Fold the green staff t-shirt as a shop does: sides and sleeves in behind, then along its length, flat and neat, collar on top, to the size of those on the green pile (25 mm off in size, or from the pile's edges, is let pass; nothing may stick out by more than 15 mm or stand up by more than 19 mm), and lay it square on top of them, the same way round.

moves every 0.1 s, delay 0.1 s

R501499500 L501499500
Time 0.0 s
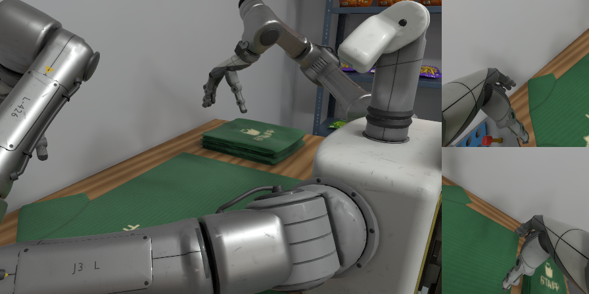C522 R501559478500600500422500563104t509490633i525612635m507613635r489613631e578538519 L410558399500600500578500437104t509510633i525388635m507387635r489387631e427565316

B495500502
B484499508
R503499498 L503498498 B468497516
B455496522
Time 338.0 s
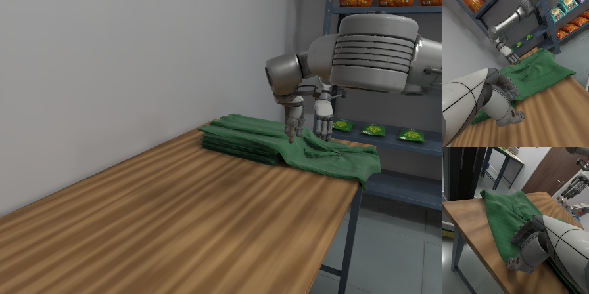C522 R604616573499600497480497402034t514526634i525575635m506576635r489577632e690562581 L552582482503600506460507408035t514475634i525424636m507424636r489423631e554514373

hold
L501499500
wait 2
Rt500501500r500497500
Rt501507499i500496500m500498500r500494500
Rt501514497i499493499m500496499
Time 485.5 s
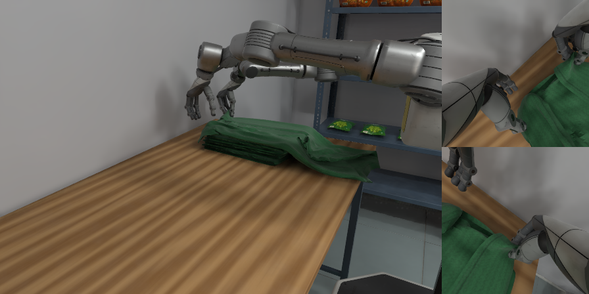C522 R509600606521597488417524550000t517543635i525559636m506558636r489552631e609552602 L484589567524595481574469440077t511495634i525402635m507402636r489401632e530518481

Rt501512496
Rt501513496 L501500499
Rt501513496 L501502499i500499500m500499500r500499500
Rt501512496 L501504500
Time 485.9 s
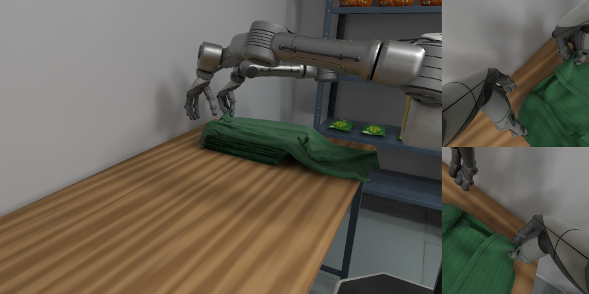C522 R509600606521597488417524550000t517543635i525559636m506558636r489552631e609552602 L484590567524595481574469440087t510501634i525398635m507398635r489397631e530518481

Rt501512496 L501506501
Rt501512496 L501507502
Rt501512496 L501509502499499499500
Rt501512496 L501509502
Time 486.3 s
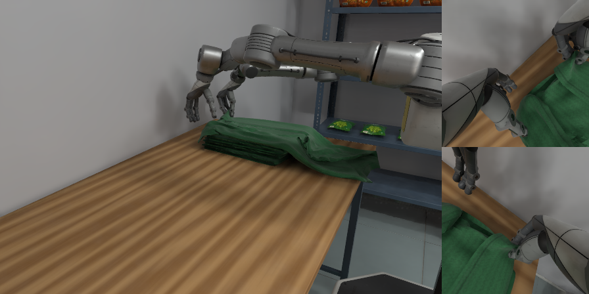C522 R509600606521597488417524550000t517543635i525559636m506558636r489552631e609552602 L484592568524595480574469440088t510501634i525397635m507397636r489396632e530520483

Rt501512496 L501509501
Rt501512496 L501509500
Rt501512496 L502510499
Rt501512496 L502510499500500500500
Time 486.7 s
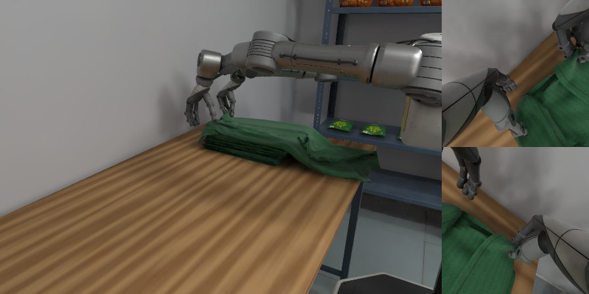C522 R509600606521597488417524550000t517543635i525559636m506558636r489552631e609552602 L484597569525595480574468441088t510501634i525397635m507397636r489396632e532524486

Rt501513496 L502509499t500501500
Rt501513496 L502510499i500501500r500501500
Rt501512496 L502511498500500500500t500495501i499504501m500502500r500502500
Rt501512496 L502511497500500499500t500500499i500502500e506511511
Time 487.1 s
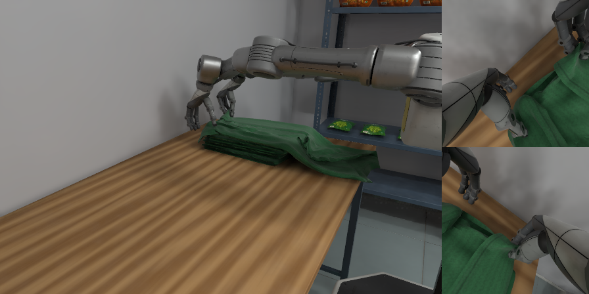C522 R509600606521597488417524550000t517543635i525559636m506558636r489552631e609552602 L484602569525595480574467441088t510502634i525398635m507397636r489397632e533527487

Rt501512496 L503510497t500499499i500502500m500503500r500502500
Rt501512496 L503505498499500500500t500499499r500502500
Rt501512496 L503502497499500500500t500498500r500504500
Rt501512496 L504500497499500499500t500491501i500505500m500503500r500506500
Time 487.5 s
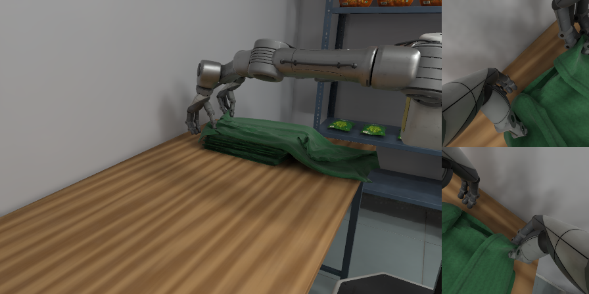C522 R509600606521597488417524550000t517543635i525559636m506558636r489552631e609552602 L484605569526594479573466441083t510500634i525400636m507400636r489399631e534530488

Rt501512496 L504500496499500498500t500497500i500501500m500502500r500501500
Rt501512496 L504500497499500498500t501496500i500503500m500504500r500502500
Rt501512496 L504500497499500498500t500499500i500500499m500501500r500502500
Rt501512496 L504499497498500498500t500493501i500504500m500502500r500506500
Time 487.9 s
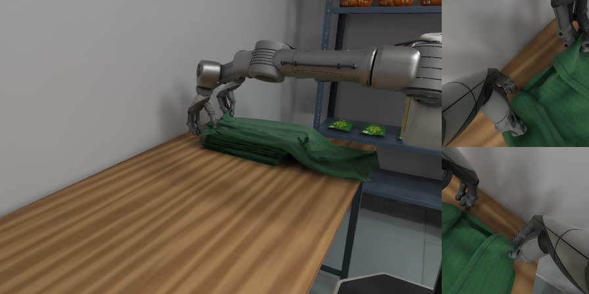C522 R509600606521597488417524550000t517543635i525559636m506558636r489552631e609552602 L485606568529593477572463442076t511496634i525403636m507403636r489403631e535530489

Rt501513496 L504499497t500498500i500501500m500502500r500501500
Rt501513496 L504499497t501496500i500504500m500505500r500503500
Rt501512496 L503498496501500501500i500505500m500505500r500503500
Rt501512496 L503497496502500503500t501496500i500505500m500505500r500504500
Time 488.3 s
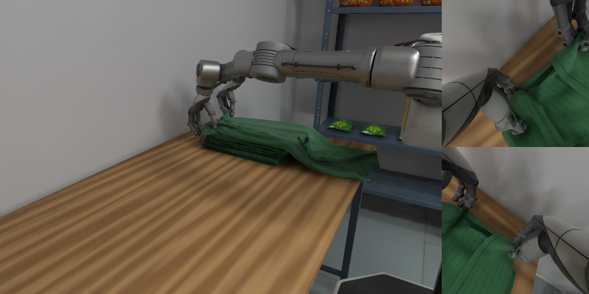C522 R509600606521597488417524550000t517543635i525559636m506558636r489552631e609552602 L486605568531592475572461442069t511493634i525407635m507407636r489407631e536531491

Rt501512496 L504496496503500504500t501496500i500504500m500504500r500503500
Rt501512496 L504496496504500504500t501496500i500503500m500503500r500503500
Rt501512496 L503497496504500504500t501496500m500503500
Rt501512496 L503497497503500503500t500499500m500501500r500502500
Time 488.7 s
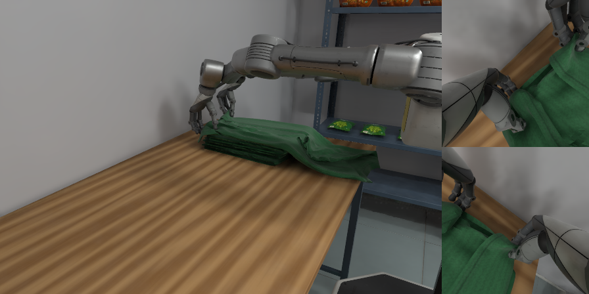C522 R509600606521597488417524550000t517543635i525559636m506558636r489552631e609552602 L487604567525594479573467441061t512489634i525412635m507412636r489412631e531527484

Rt501512496 L503498498503500503500t500491499i500505499m500503499r500505500
Rt501512496 Lt501483498i499510499m500505499r500506500
Rt501512496 L502499498t501480498i499511499m500507499r500506500
Rt501512496 Lt501486499r500505500
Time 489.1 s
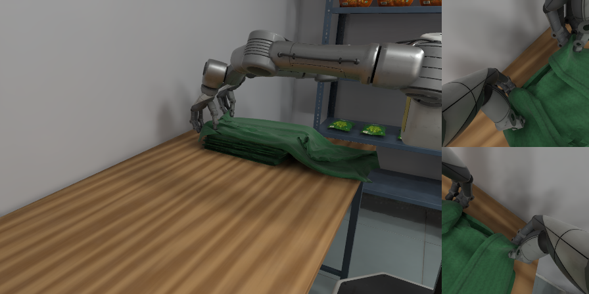C522 R509600606521597488417524550000t517543635i525559636m506558636r489552631e609552602 L487604567522596482574471440047t513481633i524420635m506416635r489417632e529524480

Rt501512496 Lt500492499m500504500r500506500
Rt501512496 Lt499498500m500503500r500506500
Rt501512496 Lt499499500i501501500r500505500
Rt501513496 L501501499t500499500
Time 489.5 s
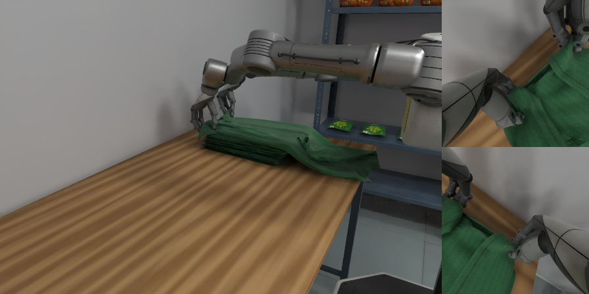C522 R509600606521597488417524550000t517543635i525559636m506558636r489552631e609552601 L487603567522596482574471440037t514476633i524424634m506422634r489424632e529524480

Rt501513496 Lt500500501i501500501r500502500
Rt501512496 Li500500501m500501501
Rt501512496 L501501498501500501500i500499500m500500501r499500500
Rt501512496 L502501498502500502500t500502500i500497500m500498500r500495500
Rt501512496 L502500498503500503500t499504500i500495500m500495500r500491500
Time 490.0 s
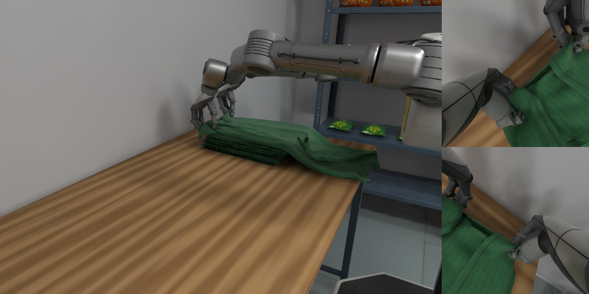C522 R509600606521597488417524550000t517543635i525559636m506558636r489552631e609552601 L487603567522596483575472440038t514477634i525423635m506422635r488427632e529524480

Rt501512496 L502499497504500504500t500501500i500498500m500499500r500495500
Rt501512496 L502498497504500506500t499503500i500497500m500498500r500496500e497493492
Rt501513496 L503498496505500506500t500502500i500499500m500501500r500499500
Rt501513496 L504498496505500506500m500499500
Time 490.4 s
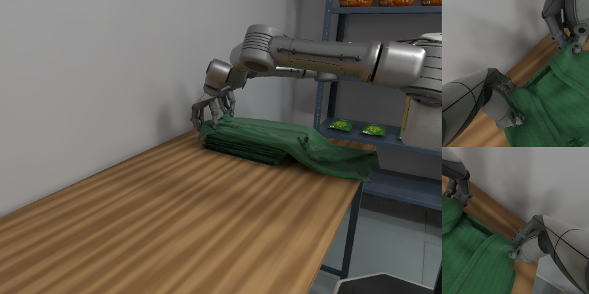C522 R509600606521597488417524550000t517543635i525559636m506558636r489552631e609552602 L487603567515598487576480438043t514478634i525419635m506419635r489419632e527521476

Rt501512496 L503498496504500505500r500501500
Rt501512496 L503499497503500504500t500501500r500502500
Rt501512496 L504499497503500502500t500492499i500504500m500503500r500505500
Rt501512496 L504499497502500502500t501484497i499508499m500505499
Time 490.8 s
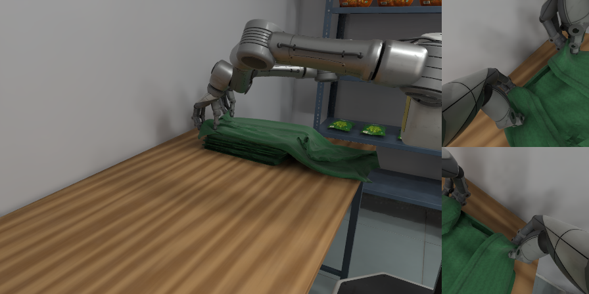C522 R509600606521597488417524550000t517543635i525559636m506558636r489552631e609552602 L488602566509599493577489437043t514478634i525419635m506419635r489420632e525518472

Rt501512496 L504499496502500502500t501479495i499511498m500507498
Rt501512496 L503499497t501482496i499510498m500506499r500503500
Rt501512496 L504499497501500501500t500488497i500507498m500506499r500504500
Rt501512496 L504499497501500501500t499496500i500505500m500504500r500505500
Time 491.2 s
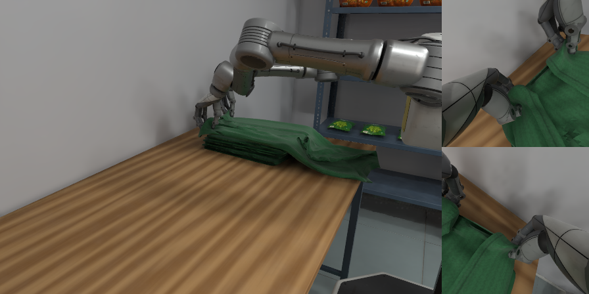C522 R509600606521597488417524550000t517543635i525559636m506558636r489552631e609552601 L489602565507600495577492437014t517458630i524430633m506427634r489425632e524517469

Rt501513496 L504499497t499496500i500504500m500504500r500505500
Rt501513496 L504499497t499495499i500505500m500504500r500504500
Rt501512496 L503499497t499493498i500506499m500505500r500504500
Rt501512496 L503499497t499493497i499507498m500505499r500504500
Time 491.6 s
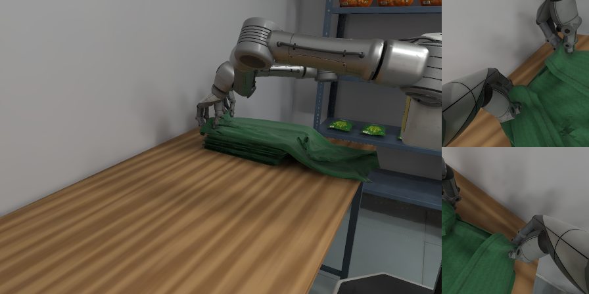C522 R509600606521597488417524550000t517543635i525559636m506558636r489552631e609552601 L490602565506600496577493437007t518455630i524434634m506431634r489431632e523517468

Rt501512496 L504500497t500492497m500506499r500504500
Rt501512496 L504500497t500492497
Rt501512496 L504500497t500492498i500506499
Rt501512496 L503500498499500498500t500492497r500502500e502500506
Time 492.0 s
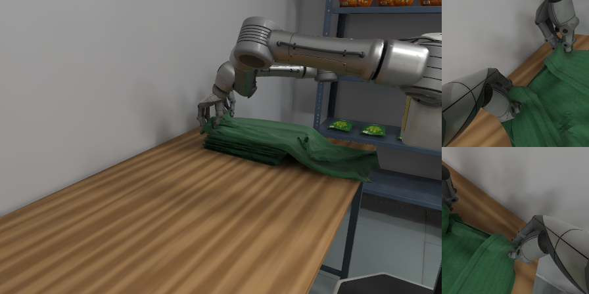C522 R509600606521597488417524550000t517543635i525559636m506558636r489552631e609552602 L491601564506600496577493437004t518455630i524435633m507433634r489435632e523517467

Rt501512496 L502500499497500496500t500491497i500507498m500505499e504500510
Rt501512496 L501500499496500496500t500491497i499507498r500502500
Rt501512496 L502500499497500497500t500491497i499507498m500505499
Rt501513496 L502499499498500498500t500490497i499508498m499505499r500502500
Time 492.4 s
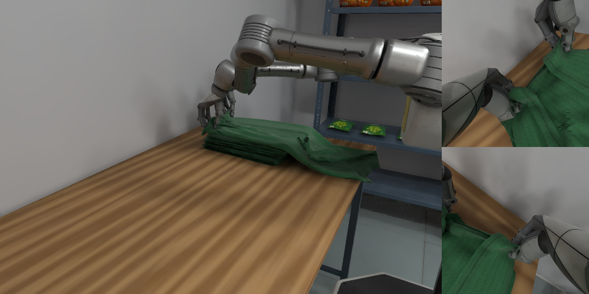C522 R509600606521597488417524550000t517543635i525559636m506558636r489552631e609552601 L492601564510599492577487437003t518454631i524436634m507434634r489436632e524516468

Rt501513496 Lt500490496m499506498
Rt501512496 Lt500489496i499509497r500502500
Rt501512496 Lt500489496m500506498
Rt501512496 Lt500489496
Rt501512496 Lt500489495r500501500
Rt501512496 Lt500488495m500506498
Rt501512496 Lt500488495
Rt501512496 Lt500488496
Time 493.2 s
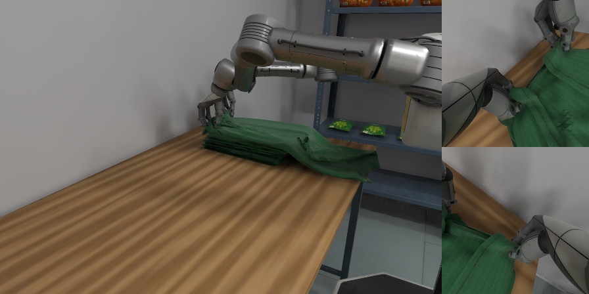C522 R509600606521597488417524550000t517543635i525559636m506558636r489552631e609552602 L492601564511599491577485438002t518454631i525436634m506436635r489439632e524515469

Rt501513496 Lt500488496i499510497
R501497499t501513496 L501498499500499499500t500488495r500501500
R502494499500500501500t501512496 L501495499499499498500t501488495m500507498r500502500
R502489498501500502500t501512496 L500491499498499498500t501487495
R503486498501500502500t501512496 L500486499498498497500t501487495i498510496
R504481498t501512496 L500482499498498497500t501487495i498511496m500507497
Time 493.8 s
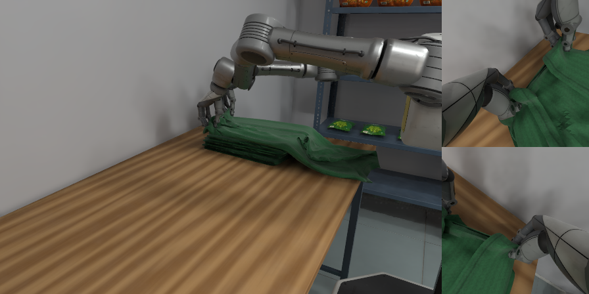C522 R509598606519597488417523550000t517543635i525559636m506558636r489552631e610551602 L492600563513598489577483439001t518454632i525437635m506436636r489441632e525515470

R504478498501500501500t501512496 L501480499t501486494
R504477497t501512496 L501479498499499500500t501486494e504489504
R504477497t501512496 L502478498t501486494
R505477497t501512496 L504479497t501486494
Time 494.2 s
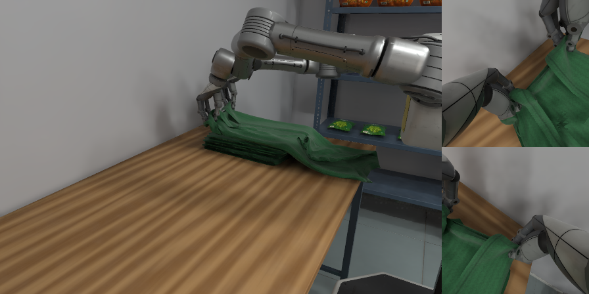C522 R510590605518598490416521551000t517543635i525559636m506558636r489552631e611548604 L492592563516598488578479441001t518454632i524437635m507436636r489441632e526510470

R505477496t501512496 L505480497t501486494
R505477496t501512496 L505481496t501486494
R506478496t501512496 L505480496t501486494
R506479496t501512496 L505481496t501486494
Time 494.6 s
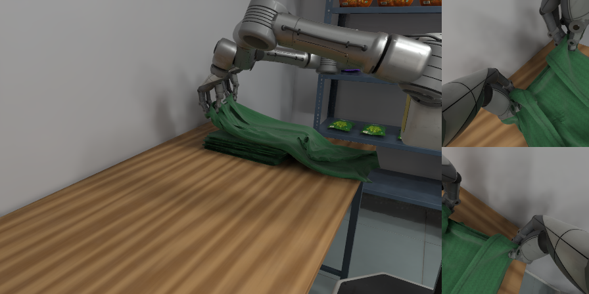C522 R512581604518598490416521551000t517543635i525559636m506558636r489552631e612544606 L493584562516598488578480441001t518454632i524437635m507436636r489441632e526505469

R507479496500500501500t501513496 L506482496t501486494
R508478495501500502500t501513496 L506482495501500501500t501486494
R509478494502500502500t501512496e505490505 L508481495502500503500t501486494e502487494
R510479493502500503500t501512496 L509482495503500504500t501486494
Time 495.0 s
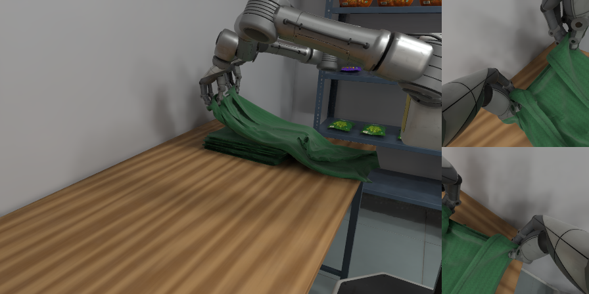C522 R514573603516598490416519551000t517543635i525559636m506558636r489552631e614541608 L495577561516598488578480441001t518454632i524437635m507436636r489441632e527500466

R512479492502500504500t501512496 L509483494503500504500t501486494
R512482493502500505500t501512496 L508485494503500504500t501486494
R510484494503500504500t502515495i499492497m500494497 L507486494503500504500t501486494
R508487494502500503500t502517494i499490496m500493497 L507488495503500503500t501486494
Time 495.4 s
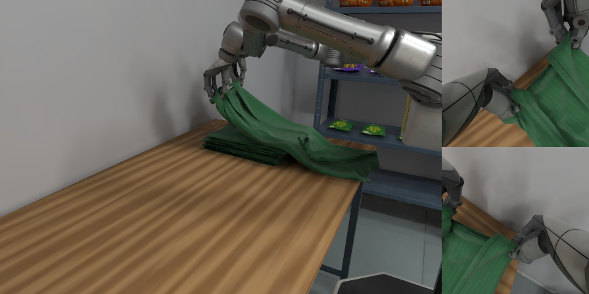C522 R518564601510599494415512551000t517543635i525559636m506558636r489552631e618538611 L498570559510599492579488440001t518454632i524437635m507436636r489441632e527494461

R506490495502500503500t501512496i499493497m500495498 L505491496502500502500t501486494
R504494497t501512496 L504495497501500501500t501486494
Rt501512496 Lt501487494
R501498499t501512496 Lt501487494
